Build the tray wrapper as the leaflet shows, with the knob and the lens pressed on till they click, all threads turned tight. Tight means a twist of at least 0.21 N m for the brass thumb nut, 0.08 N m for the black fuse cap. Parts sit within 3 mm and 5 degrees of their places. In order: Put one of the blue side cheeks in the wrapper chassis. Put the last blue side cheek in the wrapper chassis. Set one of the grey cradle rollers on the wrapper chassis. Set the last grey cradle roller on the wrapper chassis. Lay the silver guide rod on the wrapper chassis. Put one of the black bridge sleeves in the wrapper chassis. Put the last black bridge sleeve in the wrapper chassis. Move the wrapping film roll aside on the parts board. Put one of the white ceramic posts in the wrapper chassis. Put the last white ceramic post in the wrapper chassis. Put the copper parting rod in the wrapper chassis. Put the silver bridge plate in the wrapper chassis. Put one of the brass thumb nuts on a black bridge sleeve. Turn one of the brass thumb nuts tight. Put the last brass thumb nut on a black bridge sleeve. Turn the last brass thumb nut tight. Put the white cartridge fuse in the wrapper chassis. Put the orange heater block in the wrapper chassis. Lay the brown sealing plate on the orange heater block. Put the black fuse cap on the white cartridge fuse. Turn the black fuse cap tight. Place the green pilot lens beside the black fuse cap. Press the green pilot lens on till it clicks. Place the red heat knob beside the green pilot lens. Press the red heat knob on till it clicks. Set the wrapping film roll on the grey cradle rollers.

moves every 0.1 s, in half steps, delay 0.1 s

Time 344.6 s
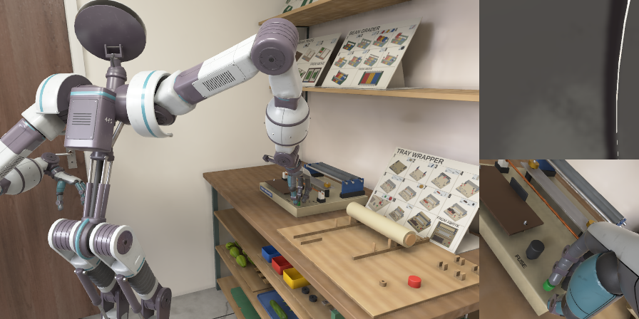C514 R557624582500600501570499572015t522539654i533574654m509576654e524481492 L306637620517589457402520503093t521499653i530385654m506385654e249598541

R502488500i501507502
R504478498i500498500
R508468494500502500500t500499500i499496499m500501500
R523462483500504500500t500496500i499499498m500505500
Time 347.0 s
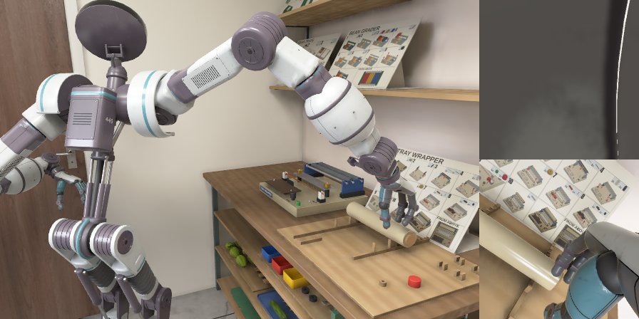C514 R616611492499600500592501540043t521526654i534590655m509590654e512479479 L306637620517589457402520503093t521499653i530385654m506385654e249598541

R508534396500512500500
R497546404500510500500
R491554413498510500500
R484552431498508498500
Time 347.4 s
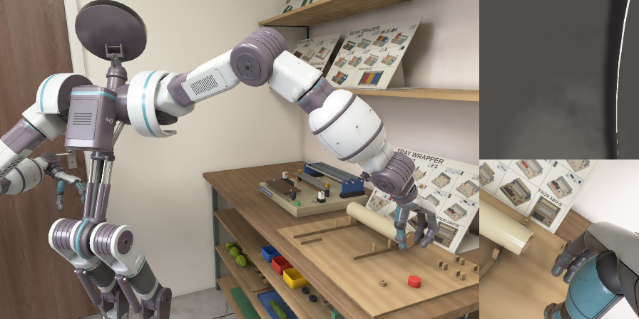C514 R618618469499600501595500532043t521526654i534590655m509590654e511490473 L306637620517589457402520503093t521499653i530385654m506385654e249598541

R483544451498506498500
R486530469
R491520485e493518490
Re496508494
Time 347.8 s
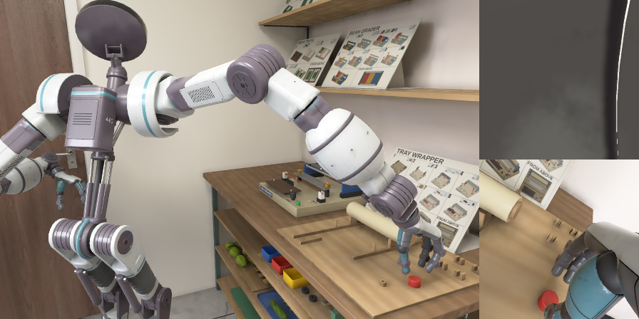C514 R615628458500600501596500528043t521526654i534590655m509590654e509499468 L306637620517589457402520503093t521499653i530385654m506385654e249598541

hold
R500500500
hold
hold
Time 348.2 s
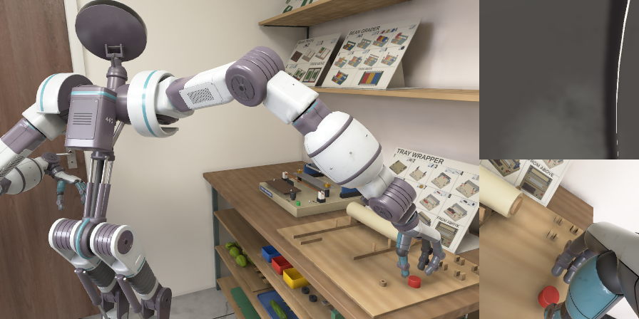C514 R614629457500600500596500528043t521526654i534590655m509590654e508500467 L306637620516589457402519503093t521499653i530385654m506385654e249598541

hold
R502506500
R502514500
R500524502
R500530502
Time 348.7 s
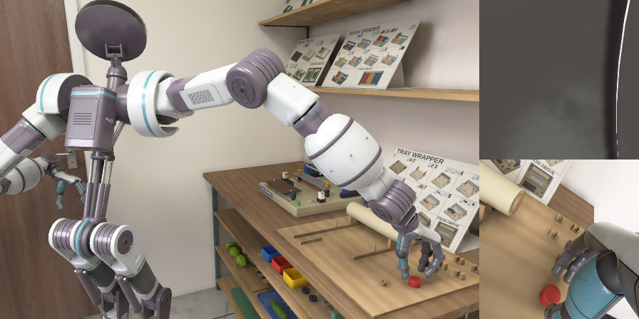C514 R614631457500600500596500528043t521526654i534590655m509590654e509501468 L306637620517589457402520503093t521499653i530385654m506385654e249598541

R500528500
R500520498
hold
hold
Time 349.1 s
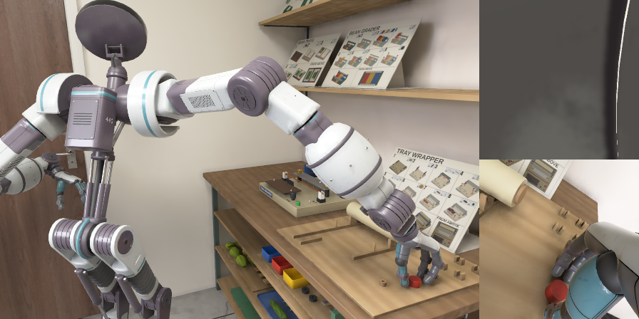C514 R614636457500600500596500528043t521526654i534590655m509590654e509506467 L306637620517589457402520503093t521499653i530385654m506385654e249598541

Rt500505500i500498500m500498500
Rt500508500i500494500m500495500
R500502500
Rt500506500i500494500m500495500
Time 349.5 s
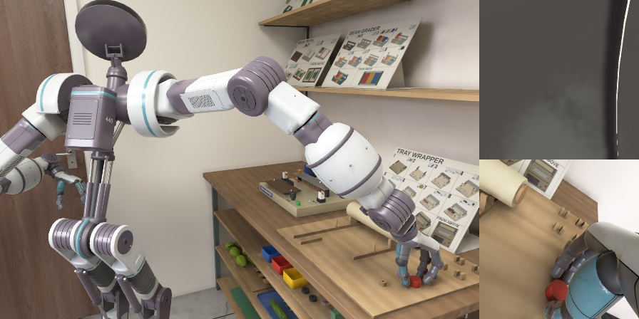C514 R614636457500600500596500528034t521531654i534586655m509586654e509506467 L306637620517589457402520503093t521499653i530385654m506385654e249598541

Rt500505500i500494500m500495500
Rt500504500i500494500m500495500
Rt500500499i500499500m500495500
Rt500504499i499497499m500499500
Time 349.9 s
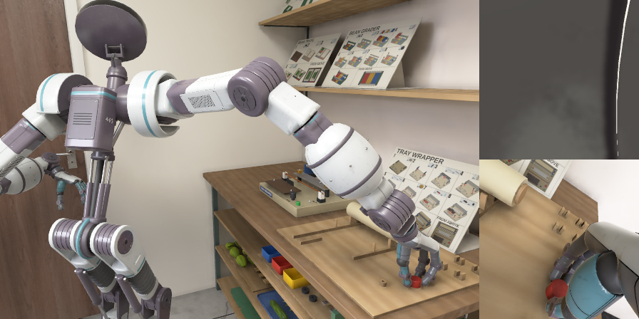C514 R614636457500600500596500528025t521535654i534581655m509581655e509506467 L306637620516589457402520503093t521499653i530385654m506385654e249598541

Rt501511497i499495498m500497498
Rt501517496i499492498m500495498
Rt501513497i499494498m500496498
hold
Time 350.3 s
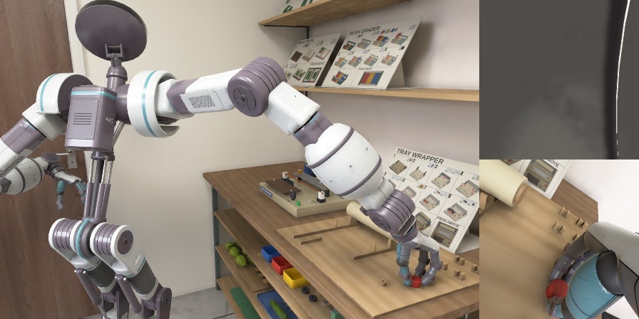C514 R614636457500600500596500528023t521537653i534580655m509581654e509506467 L306637620516589457402519503093t521499653i530385654m506385654e249598541

Ri499493498
hold
hold
R500494500
R500486500
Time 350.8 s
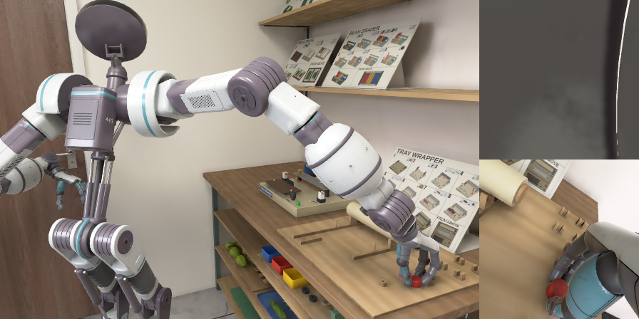C514 R614636457500600500596500528023t521537653i534580654m509581654e509506467 L306637620516589457402519503093t521499653i530385654m506385654e249598541

R500474500
R500464502
R501456512500496502500
R502450528500492502500
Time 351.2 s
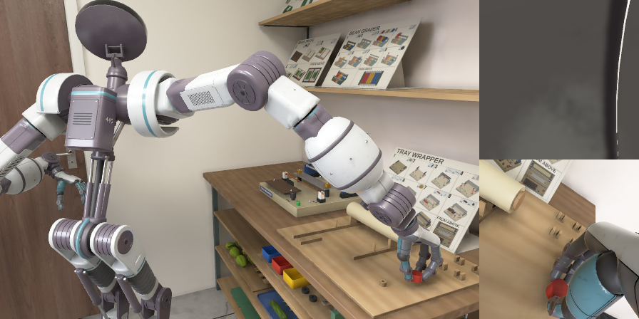C514 R614631457500600500596500528023t521537653i534580654m509581654e509502468 L306637620516589457402519503093t521499653i530385654m506385654e249598541

R505446550500488500500
R504444568500482500500t502513497m500495499e495454512
R501446586502478500500t502514496i499492498m500494498
R499450600502474500500t502516496
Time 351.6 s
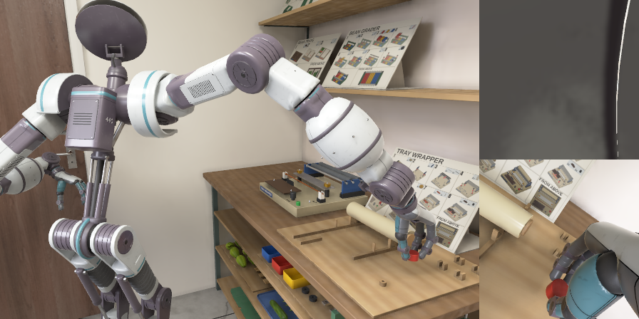C514 R615619467500600499593500537023t521537653i534580654m509581654e509491471 L306637620516589457402519503093t521499653i530385654m506385654e249598541

R492460608502472502500i499491498m500493497
R488470612500470502500
R484482613500470500500
R480490615502470500500
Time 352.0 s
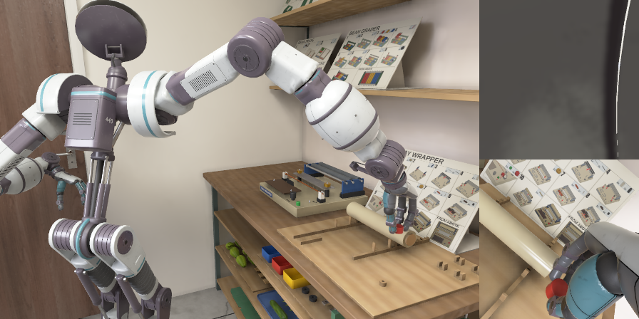C514 R614610490500600499584501555023t521537653i534580655m509581654e510482476 L306637620516589457402519503093t521499653i530385654m506385654e249598541

R476494617502470502500
R474496617502470502500e513492519
R472498617502470500500
R468500614502468500500
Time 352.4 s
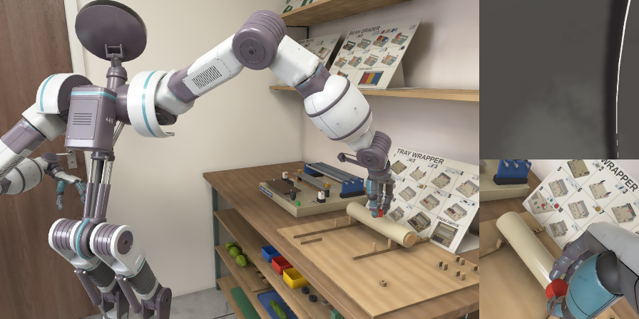C514 R609609516500600499569501572023t521537653i535580655m509580654e512478481 L306637620516589457402519503093t521499653i530385654m506385654e249598541

R464500612502468502500
R462502612502470502500
R458502612500470500500
R454502610500470500500t502511497i498494498m499496498
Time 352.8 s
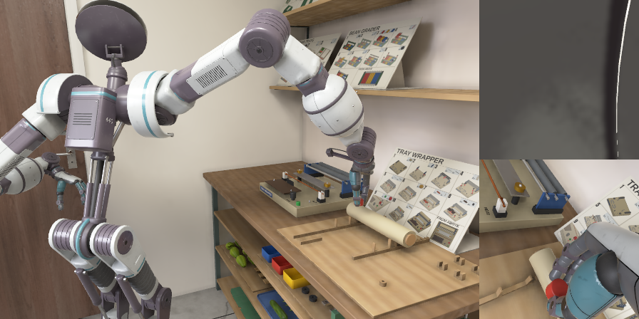C514 R601609540500600499550501586023t521537653i535580655m509580654e517476486 L306637620516589457402519503093t521499653i530385654m506385654e249598541

R452502608502470502500e523502527
R448504605502470502500e523506527
R444504603500470500500t502512497m500495499e524502531
R440506601500468500500i499493498
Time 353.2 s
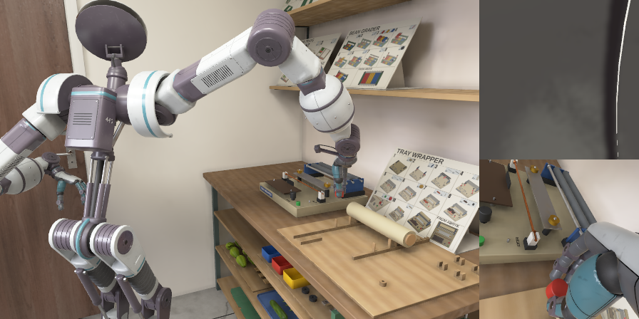C514 R591609564500600499529501596023t522537653i534580655m508580654e521475493 L306637620516589457402519503093t521499653i530385654m506385654e249598541

R439508597502470500500t501513497
R439518587502472502500t501514496i499492498m500495498
R446526569500478502500
R457534550500484500500t501515496i499491498m500494498
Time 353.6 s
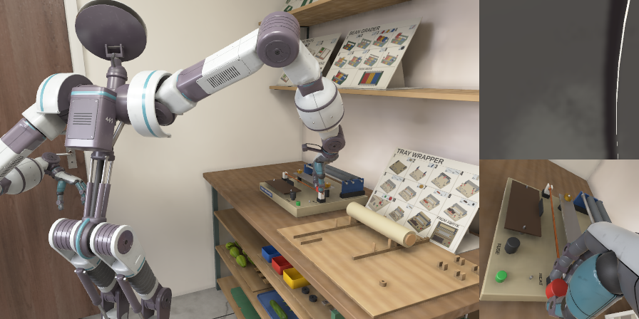C514 R578611585500600499507501600023t522537653i534580655m509580654e527476501 L306637620516589457402519503093t521499653i530385654m506385654e249598541

R472538529502490500500
R487536513502494500500
R496528504
R498520502
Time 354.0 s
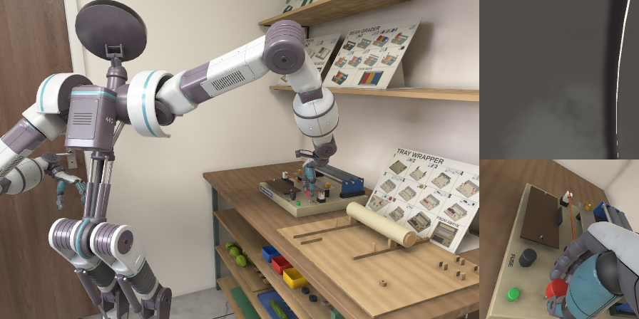C514 R571619592501600499498501600023t522537653i534580655m509581654e532481505 L306637620516589457402519503093t521499653i530385654m506385654e249598541

R500510500
hold
hold
hold
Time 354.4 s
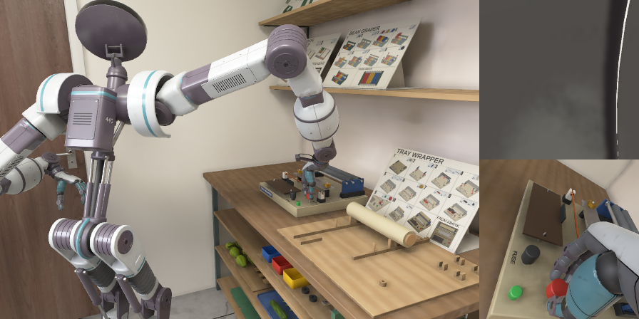C514 R571622593501600499498501600023t522537653i534580655m509581654e533484505 L306637620517589457402520503093t521499653i530385654m506385654e249598541

R500502500
R500504500
R500506498
R500508498
R500508500
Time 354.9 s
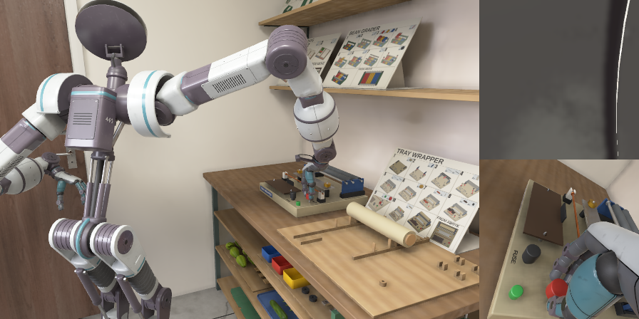C514 R571623592500600499498501600023t522537653i534580655m509581654e533484505 L306637620516589457402519503093t521499653i530385654m506385654e249598541

R500508500
R500508500
R500510500
R500510500
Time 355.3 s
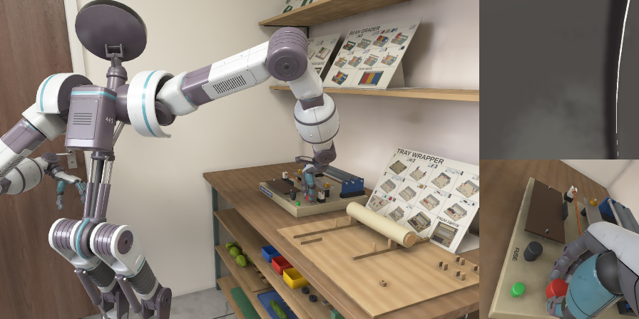C514 R571624592500600499498501600023t522537653i534580655m509581654e534486505 L306637620517589457402520503093t521499653i530385654m506385654e249598541

R500510500
R500508500
R500508500
hold
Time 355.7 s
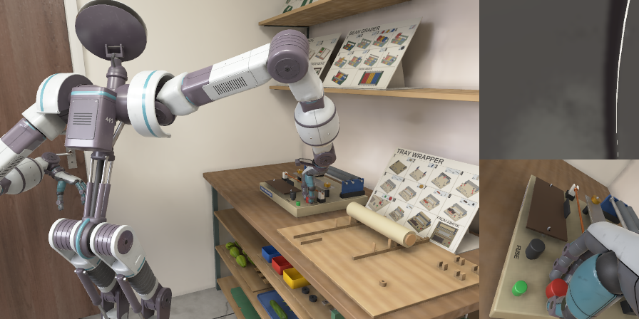C514 R571627592500600499498501600023t522537653i534580655m509581654e534487506 L306637620516589457402520503093t521499653i530385654m506385654e249598541

R502504500
hold
R500500500
hold
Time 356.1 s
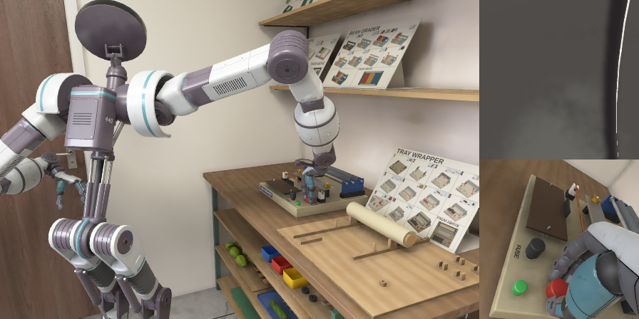C514 R571627592500600499498501600023t522537653i534580655m509581654e534488506 L306637620517589457402520503093t521499653i530385654m506385654e249598541

Rt502516495m500493497
hold
hold
R502502500
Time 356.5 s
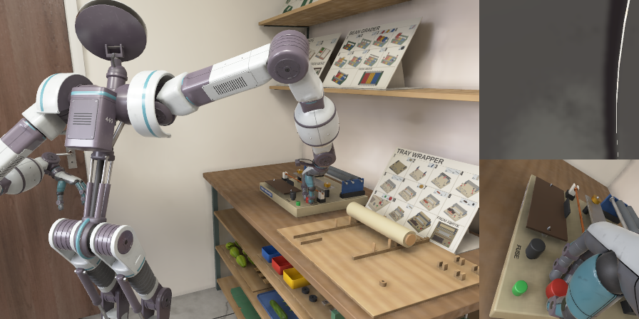C514 R571627592500600499498501600023t522537653i534580655m509580654e534487506 L306637620517589457402520503093t521499653i530385654m506385654e249598541

Rt501515496
Rt501507498i499496499m500497499
Rt499500500i500501500m500500501
Rt500499500m500501500
Ri500501500
Rt500499500i500501500m500501500
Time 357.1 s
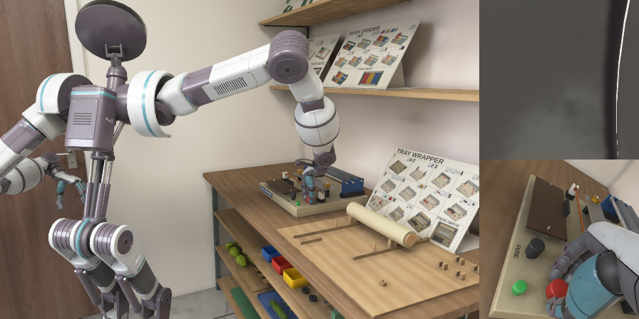C514 R571627592500600499498501600026t521535653i534581655m509581655e534487506 L306637620517589457402520503093t521499653i530385654m506385654e249598541

Ri500502500m500502500
Rt500499500m500502500
hold
R500492500
R500480500t500499500m500499500
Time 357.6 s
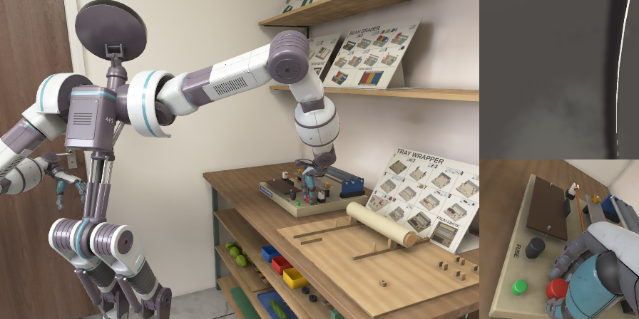C514 R571627592500600499498501600029t521534653i534583655m509584654e534488506 L306637620516589457402519503093t521499653i530385654m506385654e249598541

R496474496
R491474487t500499500
R485480479502500502500
R485490473
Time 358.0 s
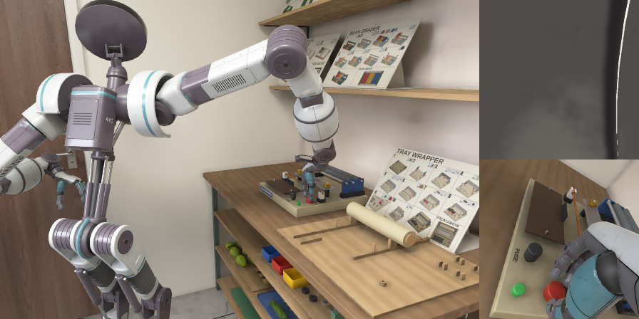C514 R570622591501600499498501600029t521534653i534583655m509583654e532483505 L306637620516589457402519503093t521499653i530385654m506385654e249598541

R489502479i499500500
R494508492
R498512500
R500514502m500501500
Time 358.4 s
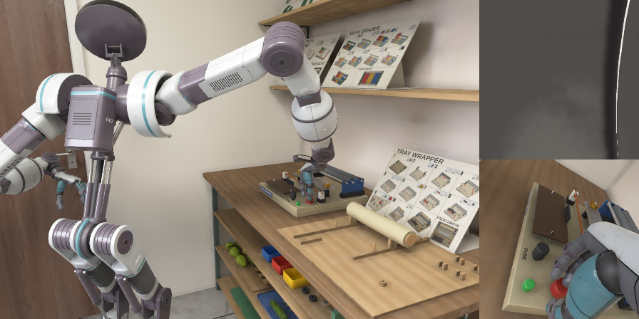C514 R568622587500600500498500600030t521533653i534584655m509583654e530483501 L306637620517589457402520503093t521499653i530385654m506385654e249598541

R500512502
R500514500
R500518500m500503502
R500520500m500504503
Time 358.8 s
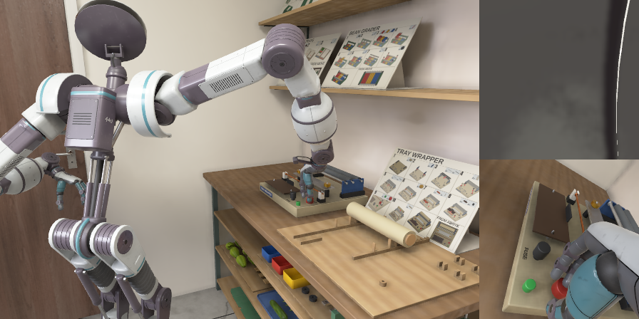C514 R568623588500600500498500600029t521533653i533584655m509581652e531484501 L306637620517589457402520503093t521499653i530385654m506385654e249598541

R500520500
Rm501506505
R502518498m501507505
Rm501509506
